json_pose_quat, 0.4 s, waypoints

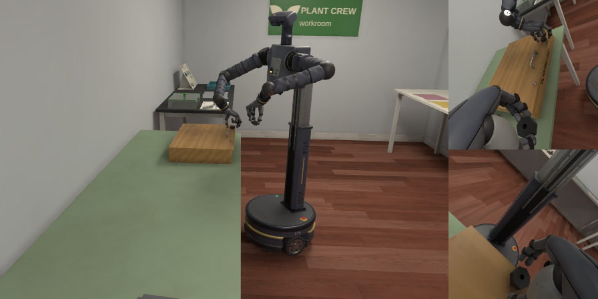R 369 -103 920, 0 1 -100, -97 25 0, 52, tips 15 13 124, 24 80 125, 7 80 125, -10 41 66, -21 39 59. L 439 383 1083, 0 0 -100, -27 96 0, 25, tips 16 -26 124, 24 -66 125, 6 -67 125, -10 -43 56, -22 -42 51. Base. Camera 1305 2095 1588, -35 -88 -33, -93 37 2
{"right": {"position": [0.369, -0.103, 0.920], "rotation": [0.004, -0.611, 0.792, 0.001], "gripper": 0.052, "thumb": [0.015, 0.013, 0.124], "index": [0.024, 0.080, 0.125], "middle": [0.007, 0.080, 0.125], "ring": [-0.010, 0.041, 0.066], "little": [-0.021, 0.039, 0.059]}, "left": {"position": [0.439, 0.383, 1.083], "rotation": [0.000, -0.135, 0.991, 0.000], "gripper": 0.025, "thumb": [0.016, -0.026, 0.124], "index": [0.024, -0.066, 0.125], "middle": [0.006, -0.067, 0.125], "ring": [-0.010, -0.043, 0.056], "little": [-0.022, -0.042, 0.051]}, "base": [0.000, 0.000, 0.000]}

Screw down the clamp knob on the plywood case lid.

{"right": {"position": [0.370, -0.104, 0.921], "rotation": [0.000, -0.812, 0.584, -0.002], "middle": [0.007, 0.081, 0.125], "ring": [-0.010, 0.041, 0.065]}, "left": {"gripper": 0.011, "thumb": [0.017, -0.046, 0.119], "index": [0.023, -0.059, 0.123], "middle": [0.006, -0.055, 0.120], "ring": [-0.010, -0.043, 0.055], "little": [-0.021, -0.041, 0.051]}}
